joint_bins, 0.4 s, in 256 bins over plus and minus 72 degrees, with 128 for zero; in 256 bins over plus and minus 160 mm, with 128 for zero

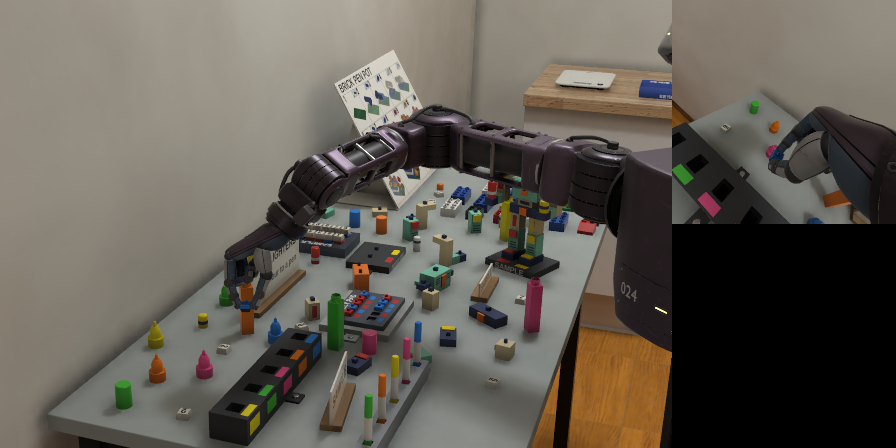R joints 95 75 -98 103 62 -55 74, 539 -354 903, 16 26 -95, 86 -51 0, 4, tips 13 26 104, 13 49 105, 6 38 54, -9 36 48, -19 34 44. Torso joints 571. Base. Camera 964 929 1519, -38 -86 -35, -92 40 1

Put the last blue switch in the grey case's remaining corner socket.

128 128 128 128 128 128 128 0 128 128 128 128 128 128 128 128 128 128 128 128 128 128 128 128 118 158 104
